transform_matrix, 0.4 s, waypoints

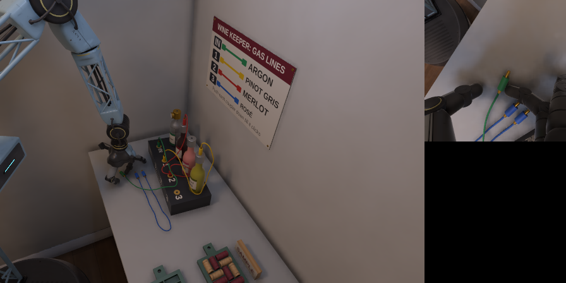R 412 403 13, -4 1 -100, 44 90 -1, 40, tips 0 -36 165, 30 119 162, 0 28 167, -30 120 160. Base. Camera 677 -432 942, 10 76 -64, 99 -3 12
matrix: -0.897 0.441 -0.038 0.412 0.441 0.897 0.007 0.403 0.037 -0.011 -0.999 0.013; gripper: 0.040; thumb: 0.000 -0.036 0.165; index: 0.030 0.119 0.162; middle: 0.000 0.028 0.167; ring: -0.030 0.120 0.160
base: 0.000 0.000 0.000

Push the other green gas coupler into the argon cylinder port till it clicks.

matrix: -0.896 0.444 -0.031 0.405 0.443 0.896 0.028 0.404 0.041 0.012 -0.999 0.005; gripper: 0.041; thumb: 0.000 -0.035 0.157; index: 0.030 0.122 0.159; middle: 0.000 0.031 0.160; ring: -0.030 0.121 0.159
